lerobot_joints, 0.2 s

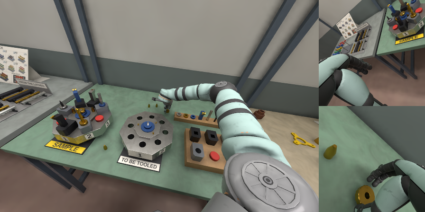R joints 85 73 -101 79 -139 75 -98, 577 -483 871, -1 0 -100, 45 -89 0, 45, tips 13 11 104, 20 68 105, 5 68 105. L joints 141 127 -77 140 153 -118 86, 270 329 1201, 0 0 -100, -100 0 0, 81, tips 13 10 103, 18 -89 104, 3 -90 105. Torso joints 230. Base. Head -36 31. Camera 141 -53 1368, 61 -50 -61, -58 -81 8
{"right_j1.pos": 85.5, "right_j2.pos": 72.7, "right_j3.pos": -100.7, "right_j4.pos": 79.1, "right_j5.pos": -138.5, "right_j6.pos": 75.0, "right_j7.pos": -98.3, "right_grip.pos": 55, "right_thumb_x.pos": 12.7, "right_thumb_y.pos": 11.0, "right_thumb_z.pos": 104.4, "right_index_x.pos": 20.2, "right_index_y.pos": 67.9, "right_index_z.pos": 105.3, "right_middle_x.pos": 5.3, "right_middle_y.pos": 68.5, "right_middle_z.pos": 105.2, "left_j1.pos": 141.5, "left_j2.pos": 127.1, "left_j3.pos": -77.3, "left_j4.pos": 140.5, "left_j5.pos": 152.7, "left_j6.pos": -118.2, "left_j7.pos": 85.7, "left_grip.pos": 100, "left_thumb_x.pos": 12.7, "left_thumb_y.pos": 10.3, "left_thumb_z.pos": 103.3, "left_index_x.pos": 17.8, "left_index_y.pos": -89.0, "left_index_z.pos": 104.3, "left_middle_x.pos": 3.4, "left_middle_y.pos": -89.5, "left_middle_z.pos": 105.3, "t1.pos": 230.0, "forward.pos": 0.0, "left.pos": 0.0, "turn_left.pos": 0.0, "pan.pos": -35.7, "tilt.pos": 31.1}

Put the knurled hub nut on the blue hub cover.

{"right_j1.pos": 85.0, "right_j2.pos": 72.5, "right_j3.pos": -100.6, "right_j4.pos": 79.0, "right_j5.pos": -138.8, "right_j6.pos": 74.5, "right_j7.pos": -97.7, "right_grip.pos": 55, "right_thumb_x.pos": 12.8, "right_thumb_y.pos": 11.5, "right_thumb_z.pos": 104.5, "right_index_x.pos": 20.2, "right_index_y.pos": 68.2, "right_index_z.pos": 105.5, "right_middle_x.pos": 5.3, "right_middle_y.pos": 68.1, "right_middle_z.pos": 104.8, "left_j1.pos": 141.5, "left_j2.pos": 127.1, "left_j3.pos": -77.3, "left_j4.pos": 140.5, "left_j5.pos": 152.8, "left_j6.pos": -118.2, "left_j7.pos": 85.7, "left_grip.pos": 100, "left_thumb_x.pos": 12.7, "left_thumb_y.pos": 10.3, "left_thumb_z.pos": 103.3, "left_index_x.pos": 17.8, "left_index_y.pos": -89.0, "left_index_z.pos": 104.3, "left_middle_x.pos": 3.4, "left_middle_y.pos": -89.5, "left_middle_z.pos": 105.3, "t1.pos": 230.1, "forward.pos": 0.0, "left.pos": 0.0, "turn_left.pos": 0.0, "pan.pos": -35.7, "tilt.pos": 31.1}
